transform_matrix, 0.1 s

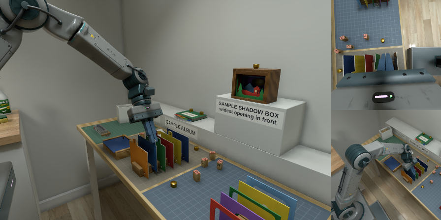R 598 -50 137, 4 -49 -87, -100 -8 0, 1. Base. Camera 317 -604 408, 49 83 -26, 86 -52 -2
matrix: 0.071 -0.997 0.043 0.598 -0.868 -0.083 -0.489 -0.050 0.491 -0.002 -0.871 0.137; gripper: 0.001
base: 0.000 0.000 0.000

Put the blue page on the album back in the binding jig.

matrix: 0.047 -0.995 0.085 0.592 -0.868 -0.083 -0.489 -0.044 0.494 -0.051 -0.868 0.173; gripper: 0.000
base: 0.000 0.000 -0.001
